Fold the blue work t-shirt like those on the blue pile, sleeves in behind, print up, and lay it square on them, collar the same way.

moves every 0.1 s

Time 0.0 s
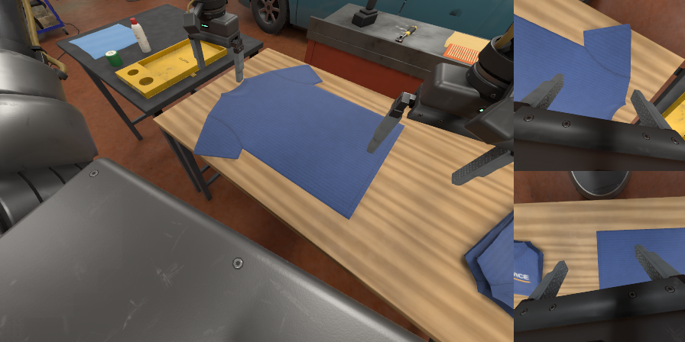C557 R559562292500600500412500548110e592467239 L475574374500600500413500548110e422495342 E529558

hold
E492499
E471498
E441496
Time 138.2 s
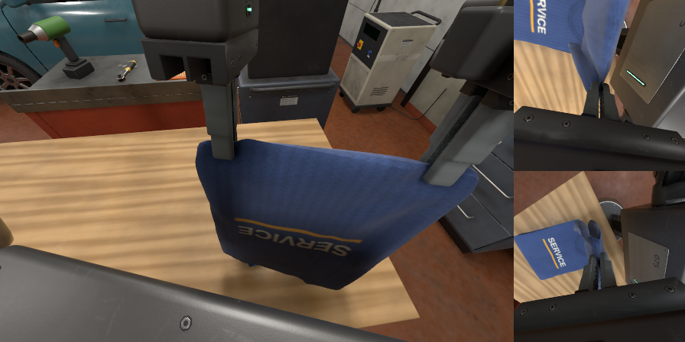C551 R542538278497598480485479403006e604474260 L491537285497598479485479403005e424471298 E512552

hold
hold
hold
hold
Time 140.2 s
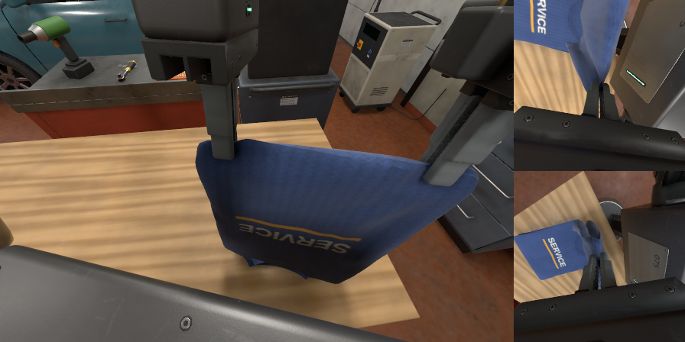C551 R542538278497598480485479403006e604474260 L491537285497598479485479403005e424471298 E512552

hold
hold
hold
hold
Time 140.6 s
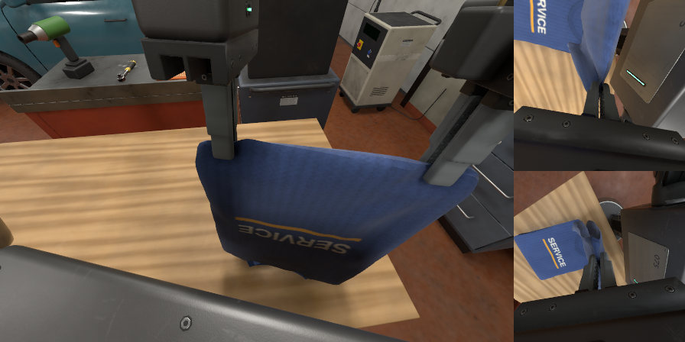C551 R542538278497598480485479403006e604474260 L491537285497598479485479403005e424471298 E512552

hold
hold
R499500495498500500500 L499500496498500500500
R499501491496500501500 L499501492496500501500
R498501487495501501500 L498501488495501501500
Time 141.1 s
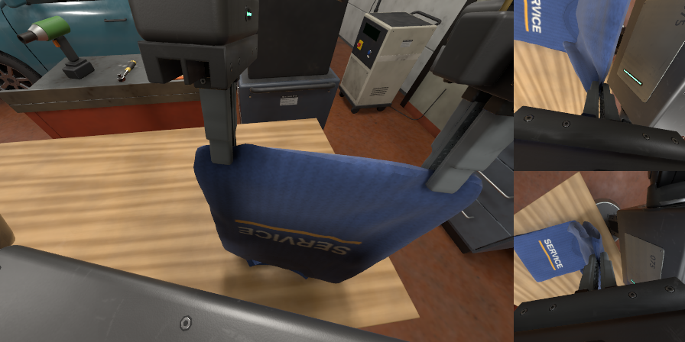C551 R541538275496597476485476404006e605474261 L491538283496597476485476404005e424472300 E512552

R498501485495501501500 L498501486495501501500
R498502484495500501500 L498502486495500501500
R498502485495500501500 L498502487495500501500
R499502488495501501500 L498502490495501501500
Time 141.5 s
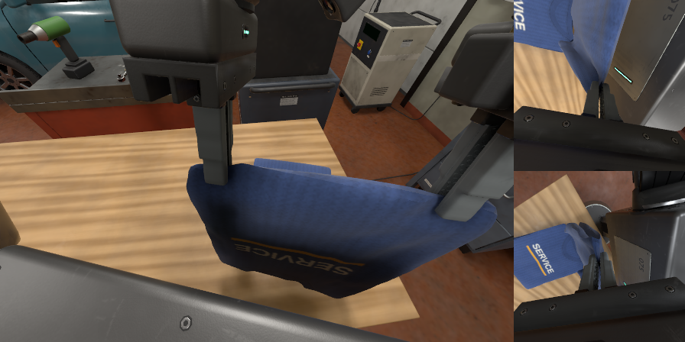C551 R540539269495595470484469406006e608478263 L490539278494595470484469406005e423475304 E512552

R499502492495501501500 L499503493495501501500
R500505498 L500505498
R500508502 L500507502
R500510505 L501510505
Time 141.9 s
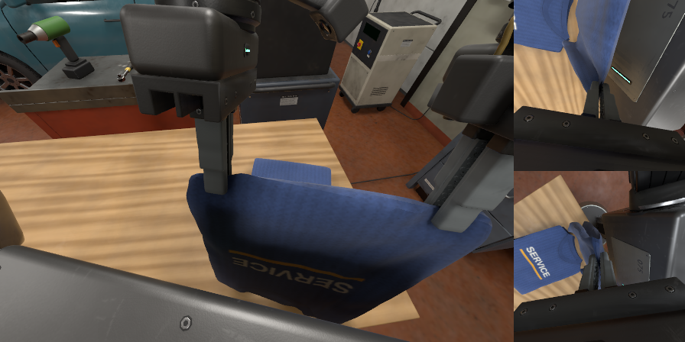C551 R540541268494594467483466407006e610481266 L490541277494594466484466408005e424478307 E512552

R501512507 L501513507
R502514510 L501514509
R502514511 L502513511
R502513512 L502513512
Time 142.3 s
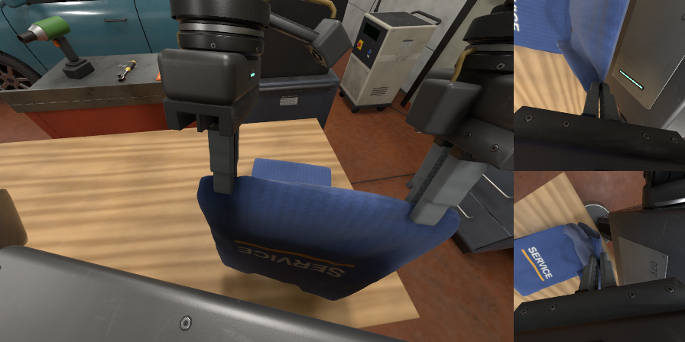C551 R541547272494594466483466408006e610483270 L491547281493594466484466408005e425480310 E512552

R503512512 L502512513
R503511514e496501504 L502511515
R503511516 L503511516
R503511518 L503512518
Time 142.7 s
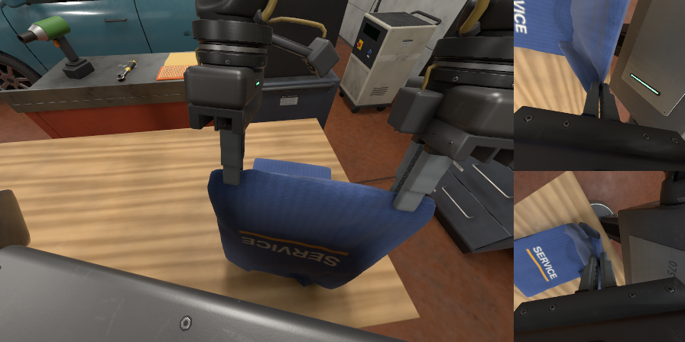C551 R542552279494594466483466408006e609484273 L492552288494594466484465408005e427482313 E512552

R503512519 L503512519
R503513520 L504512519
R504512519 L503512519
R504513519 L504513519
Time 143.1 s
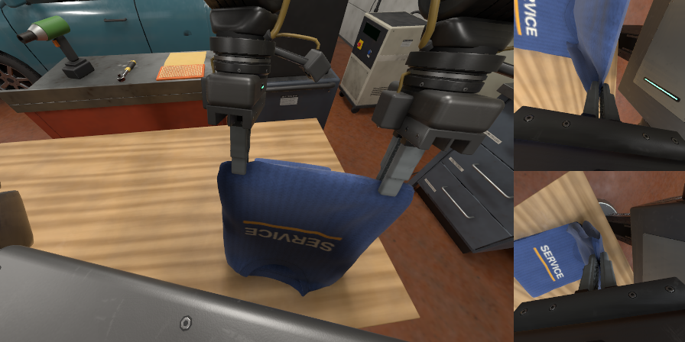C551 R544558287494594466483466408006e606486277 L493558296494594466484465408005e430484315 E512552

R504513519501500499500 L504514519501500499500e506502503
R503514520 L503514520e507502503
R503514520502500500500 L503514521502500500500
R503514520 L503514520
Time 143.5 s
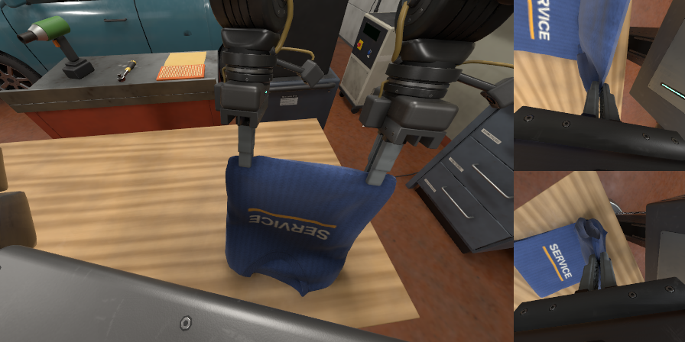C551 R545564296494594468483467407006e604489282 L495564305494594468483467407005e433485317 E512552

R504514520 L504514520
R504515521501499500500 L504515521501499500500
R504516521e492505509 L504516521
R504516521501500499500 L503516521501500499500
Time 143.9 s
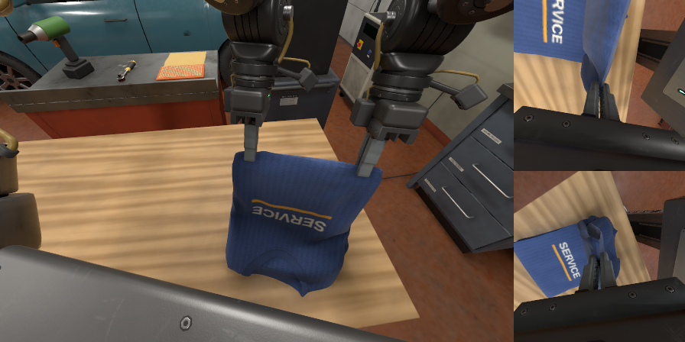C551 R547571305494595468484468407006e601492286 L497571314494595468484468407005e437488320 E512552

R504516520502500499500 L503516521
R503516519 L504515520501500500500
R503516519 L504516519
R504517520 L504517519501500500500
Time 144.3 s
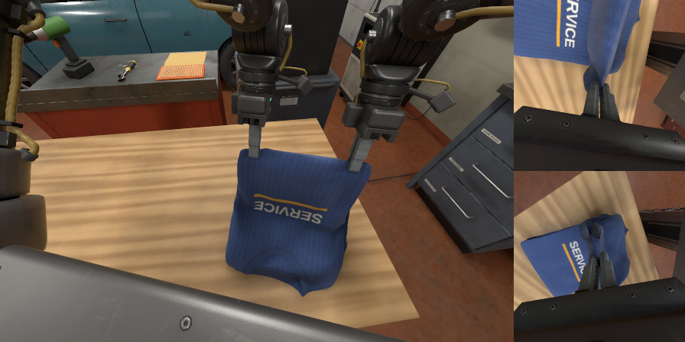C551 R548578313495595470483469406006e598495291 L498578323494595469483469407005e441492323 E512552

R504517520 L503517519
R503518519501500500500 L503518519501500500500
R503518518 L503518519
R503518518 L503518518
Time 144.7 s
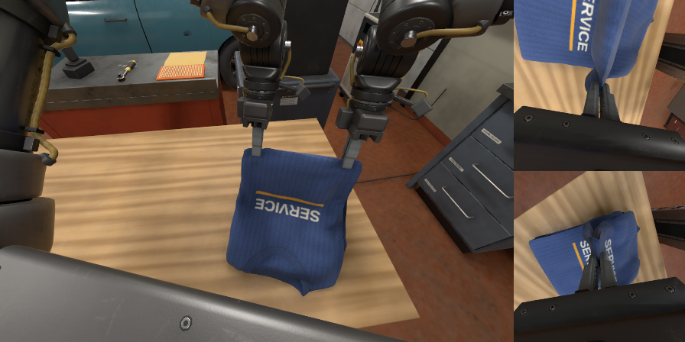C551 R550585322495595470483470406006e596500296 L500585331494595470483469406005e446497326 E512552

R504518519 L504518519501499500500
R503519519501500500500 L503519519
R503519519 L503519519501500500500
R503519518 L503519519
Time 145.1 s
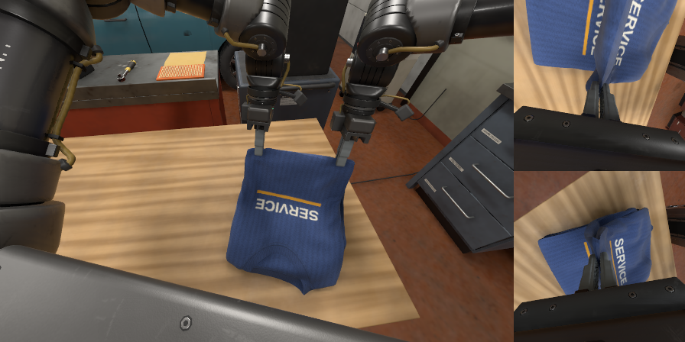C551 R551594330495595471483470406006e592506301 L501594339494595471483470406005e450503329 E512552

R504519518e490510509 L504519518
R503520518501500500500 L504520518
R503521519 L503521519501500499500
R503523519 L503522519
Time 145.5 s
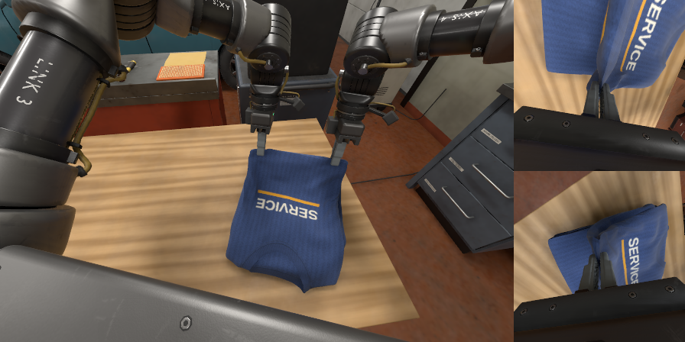C551 R553603338495596471483471406006e587512305 L502603347495596471483471406005e456509332 E512552

R504523520501500500500 L503523520501500500500
R503523519 L503523519
R503522518502500499500 L503522518502499500500
R503520516 L503520516e509522506
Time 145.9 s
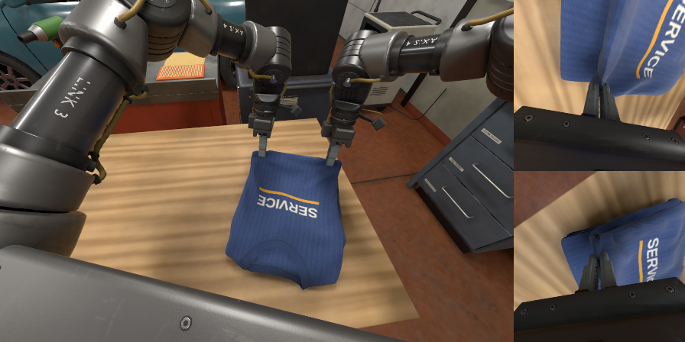C551 R554612346495596472483472406006e582520310 L504612355495596472483472406005e461517334 E512552

R502517514 L502517514
R502515512 L502514512
R502512510e494516505 L502512511e508517503
R502511509 L502511509501500500500
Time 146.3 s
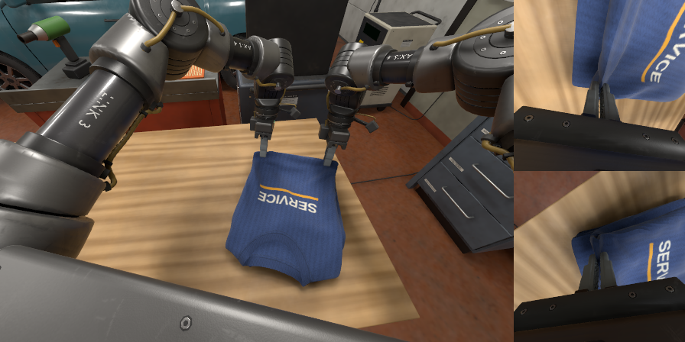C551 R555618351495596473483472405006e578526313 L505618360495596473483472405005e465525335 E512552

R502510509 L502511509
R501509508 L501510508
R501508507501499500500 L501508507
R501507505 L501506505e505512501
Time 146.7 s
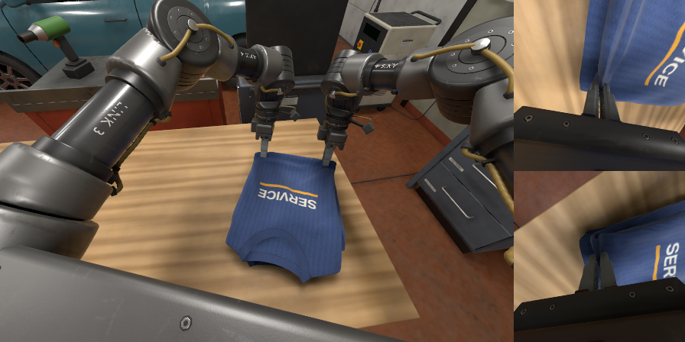C551 R556622354495596473483473405006e575531314 L505622363495596473483472405005e469530335 E512552

R501505504 L501505504
hold
R500501501 L500501501
hold
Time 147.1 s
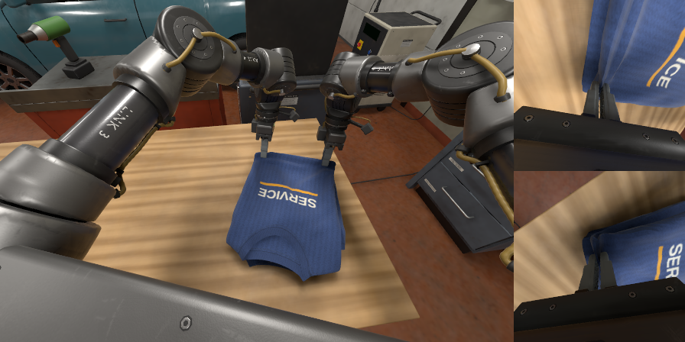C551 R556623355495596473483473405006e574532315 L506623364495596473483472405005e470533336 E512552

hold
hold
R501499502
R502498503500499500500 L501499500500498500500
R502498504500498500500 L502498501
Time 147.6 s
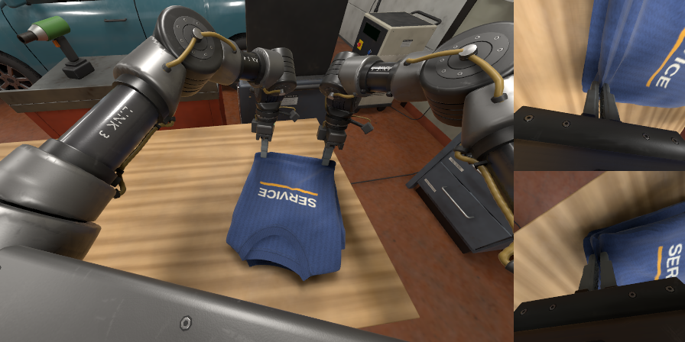C551 R556623356496596473484473405006e573532315 L506623364495596473484472405005e470533336 E512552

R502498505500497500500 L502498501500498500500
R503498506 L502498501500498500500
R503498506500498500500 L501498500500497500500
R502498505500497500500 L501498500
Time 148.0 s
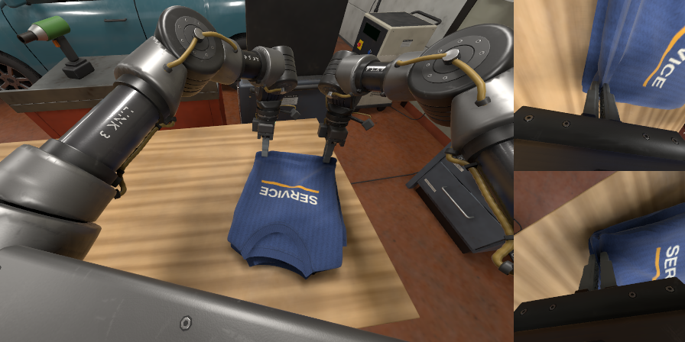C551 R557622358496596473487472405006e570533315 L507622364496596472487472405005e470533335 E512552

R501499503 L500499500500498500500
R500501502 L500500500
R500503501 L500503500
R500505501 L500505501
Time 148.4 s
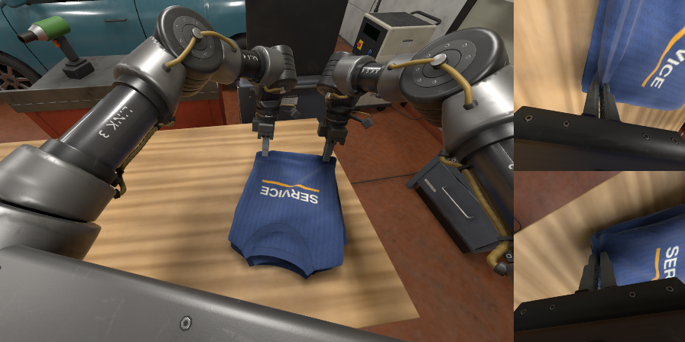C551 R557623359497596472489472405006e568534316 L507623364497596472489472405005e470533336 E512552

R500505502499499500500 L500506501499500500500
R500505501 L500505501
R500504501 L499504500
R500503500500500500500 L499503500
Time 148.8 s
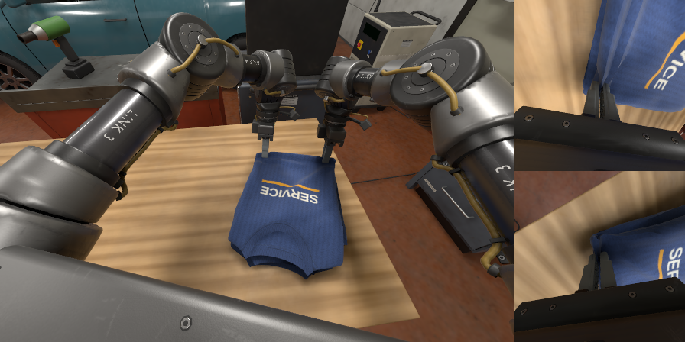C551 R557625359497596471489471405006e566537316 L507624365497596471489471405005e471535336 E512552

R500501500
hold
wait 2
L500501499
R500500500500500500510 L500501499500500501510
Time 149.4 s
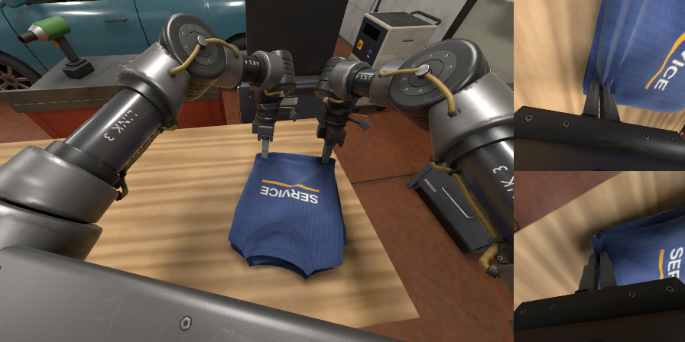C551 R557625359497596471489471405006e566537316 L506625365497596472489471405005e471535336 E512552

R500500501501500500500 L500501500500500500503
R500500501502500500506 L500500501502500500507
R500499502503500500500 L500500502503500500500
R500499502503500500505 L500499502503500500507
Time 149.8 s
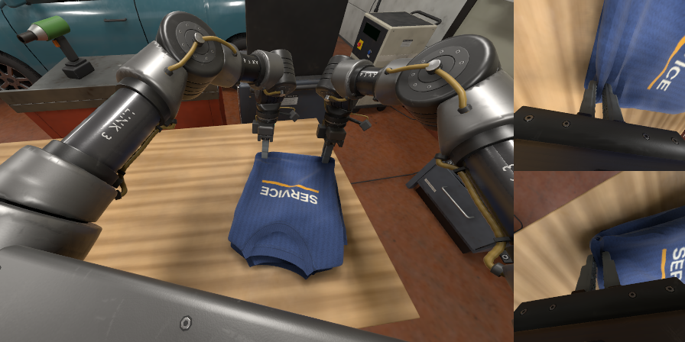C551 R557625360497597474489474404012e568536316 L507625365497597474489474404017e470535336 E512552

R501499502503500499500 L501499502503500499500
R501499502503500499511 L501499502502500499506
R500499502503500500500 L500499503502500500500
R500499503503500500506 L500499503503500500506
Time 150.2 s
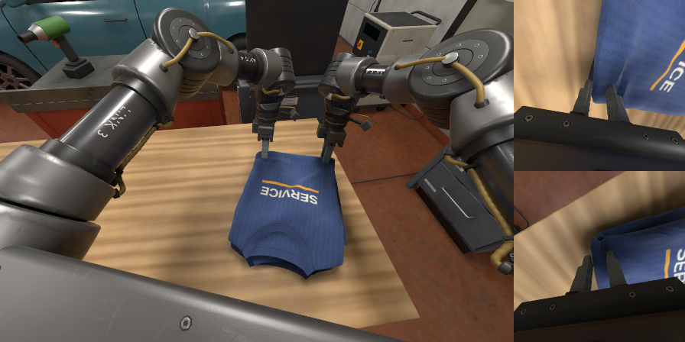C551 R558625361497598478489478403029e571534315 L507625366497597478488477403029e468534336 E512552

R501498502 L501498502503500500500
R500498502502500500506 L500498501503500500506
R500498501503500500500 L500498501503500500500
R500498501503500500500 L500498501503500499500
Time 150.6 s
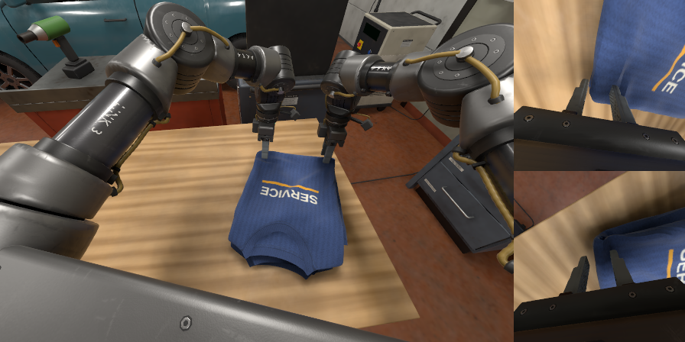C551 R558624362498598482489482402035e573533315 L507624367498598482488482402036e467532336 E512552

R500496500503500500500 L501496500
R500494500503500500505 L500494500502500500505
R500491500 L499491500503500500500
R500488500502500499500 L500488499
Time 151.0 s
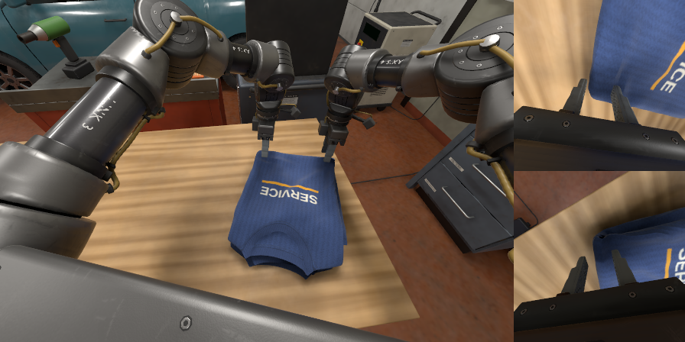C551 R558621362498599485489485402040e576530314 L507621367498599486488486402041e464530337 E512552

R500486500502500499500 L500486500502500500500
R500485499502500500505 L500485500502500500505
R501483499503500500500 L500483500503500499500
R501482499503500500504 L500482499502500499503
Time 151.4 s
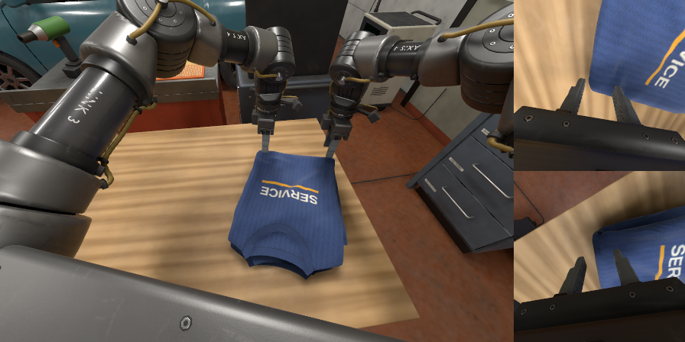C551 R558614362499599490489489401049e579525312 L507614367499599489488489401049e462525336 E512552

R500480498502500500500 L498481499502500500500
R501479496501500500503 L497479499502500500504
R503477491502500500500 L495476498502500500500
R505474487502500499504 L493473497502500500503
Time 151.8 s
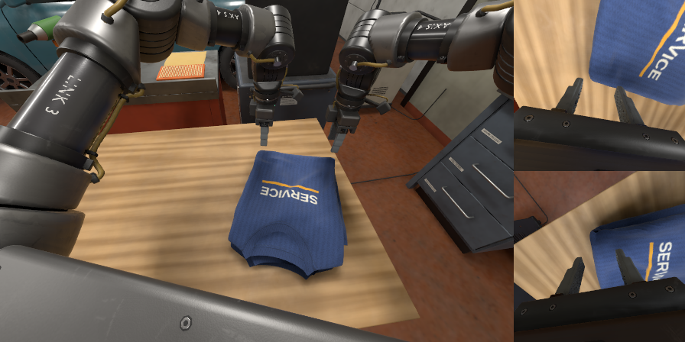C551 R559605359499600492489492401056e583518309 L505605366499600492488492401056e459518334 E512552

R507470484502500499500 L490471496502500500500
R507469482502500500503 L489470495502500500504
R507469481 L488469495
R508470480501500500504 L488469494501500500503
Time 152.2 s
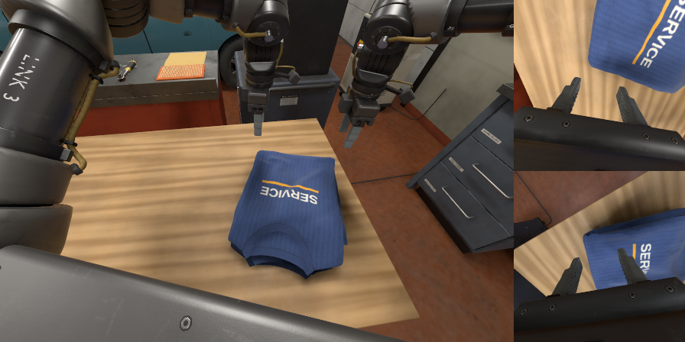C551 R562592352499600495489495401063e591508302 L501592365499600495488495401063e453508332 E512552

R509470479502500500500 L487470495502500500500
R508471480502500500503 L487472495502500500504
R507474482 L489474495502500500500
R506477484501500500504 L490477496502500500504
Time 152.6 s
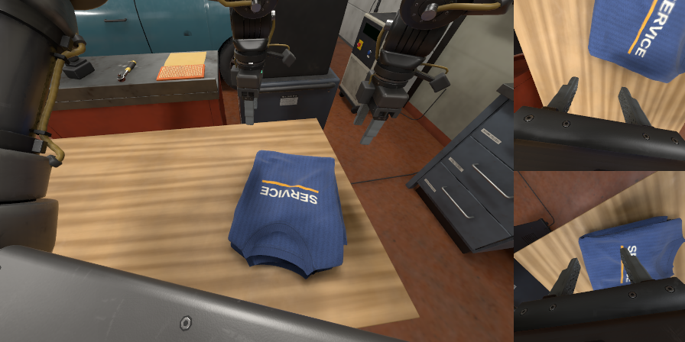C551 R565580343500600498489498401070e599499294 L495580363499600498488498401071e446500328 E512552

R505482487502500500500e507482483 L491482498
R504487491e501482485 L494487498501500500500
R502493495 L497492498
R500497498
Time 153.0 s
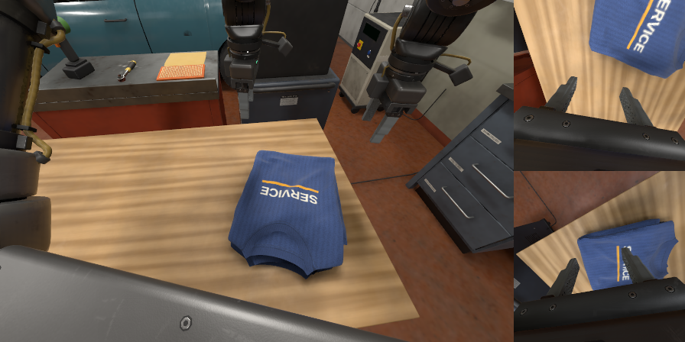C551 R567575340500600500489500401070e601493288 L493575362500600500488500401071e443496326 E512552

R500500500500500499500
hold
R500500500500500500500
hold
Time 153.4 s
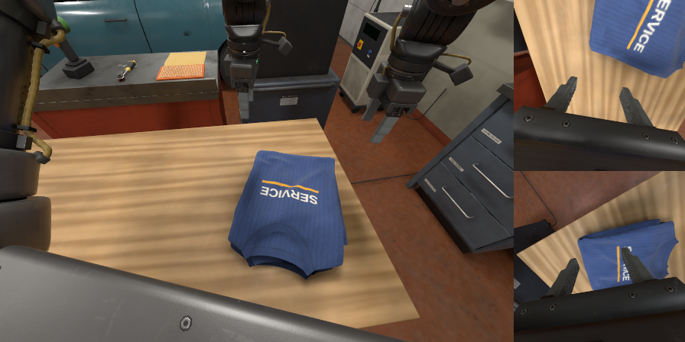C551 R567575340500600500489500401070e601493288 L493575362500600500488500401071e443496325 E512552

hold
hold
hold
hold
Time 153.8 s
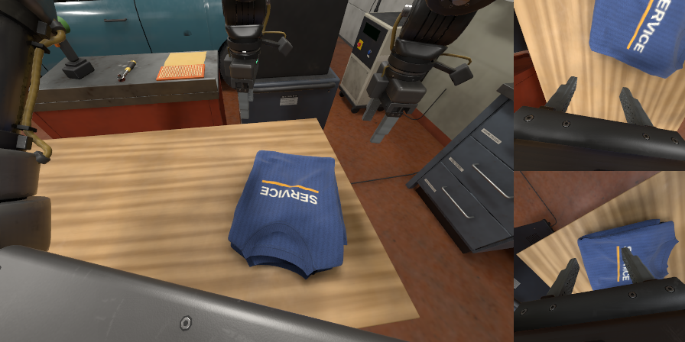C551 R567575340500600500489500401070e601493288 L493575362500600500488500401071e443496325 E512552

L500500500
hold
hold
hold
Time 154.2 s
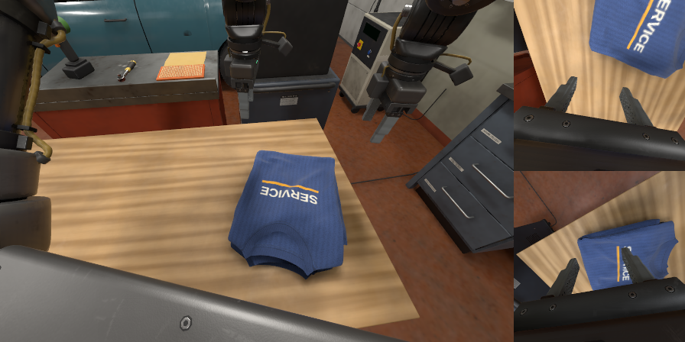C551 R567575340500600500489500401070e601493288 L493575362500600500488500401071e443496326 E512552

done
